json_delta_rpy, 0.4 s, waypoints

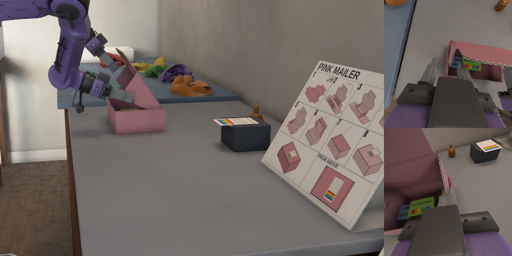R 512 -105 115, 93 -1 -37, -3 -100 -3, 2. L 489 125 187, 65 2 -76, -2 -100 -4, 50. Base. Camera 304 -1638 401, 25 94 -24, 97 -26 1

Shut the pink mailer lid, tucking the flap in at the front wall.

{"right": {"position": {"x": 0.0, "y": 0.6, "z": 0.0}, "rotation": {"roll": 0.1, "pitch": -0.3, "yaw": -0.2}, "grip": 0.00}, "left": {"position": {"x": 24.9, "y": 27.2, "z": 74.5}, "rotation": {"roll": 12.9, "pitch": 21.6, "yaw": -31.8}}}
